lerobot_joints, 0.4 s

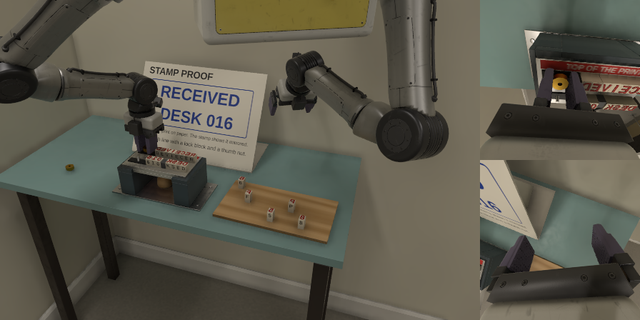R joints -34 1 -24 134 -24 -69 20, 262 -120 961, 57 0 -82, 0 -100 0, 94. L joints 9 55 -57 115 36 -72 -160, 278 289 867, 0 0 -100, -58 -81 0, 23. Torso joints 537. Base. Camera -754 218 1422, 84 -16 -52, -19 -98 0
{"right_j1.pos": -33.5, "right_j2.pos": 1.5, "right_j3.pos": -24.3, "right_j4.pos": 133.6, "right_j5.pos": -23.8, "right_j6.pos": -68.5, "right_j7.pos": 20.1, "right_grip.pos": 100, "left_j1.pos": 8.5, "left_j2.pos": 55.3, "left_j3.pos": -57.5, "left_j4.pos": 115.2, "left_j5.pos": 36.1, "left_j6.pos": -72.1, "left_j7.pos": -159.9, "left_grip.pos": 24, "t1.pos": 536.5, "forward.pos": 0.0, "left.pos": 0.0, "turn_left.pos": 0.0}

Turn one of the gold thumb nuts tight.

{"right_j1.pos": -33.6, "right_j2.pos": 1.5, "right_j3.pos": -24.3, "right_j4.pos": 133.6, "right_j5.pos": -23.8, "right_j6.pos": -68.5, "right_j7.pos": 20.1, "right_grip.pos": 100, "left_j1.pos": 8.5, "left_j2.pos": 55.3, "left_j3.pos": -57.5, "left_j4.pos": 115.2, "left_j5.pos": 36.1, "left_j6.pos": -72.1, "left_j7.pos": -159.8, "left_grip.pos": 41, "t1.pos": 536.5, "forward.pos": 0.0, "left.pos": 0.0, "turn_left.pos": 0.0}
